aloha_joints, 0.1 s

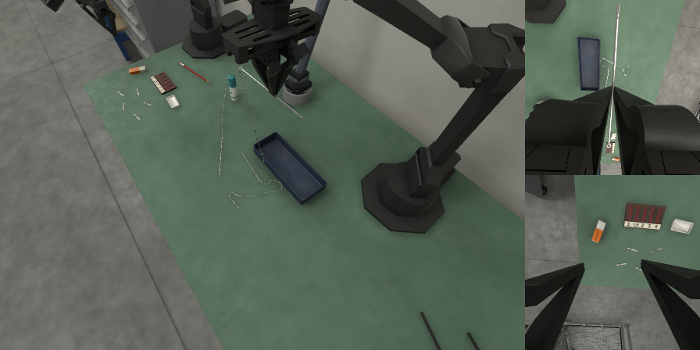R joints 0 -4 99 1 86 -4, 395 -468 1019, -2 1 -100, -7 100 1, 66. L joints 49 3 60 -6 114 -46, 305 216 1175, 10 4 -99, 99 -6 9, 2. Camera 539 483 1488, -31 -41 -86, -76 64 -3
[0.862, 0.059, 1.050, -0.108, 1.998, -0.811, 0.03, -0.001, -0.063, 1.729, 0.011, 1.497, -0.069, 1.00]

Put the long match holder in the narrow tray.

[0.865, -0.043, 1.150, -0.108, 1.997, -0.805, 0.00, -0.001, -0.063, 1.729, 0.011, 1.497, -0.069, 1.00]
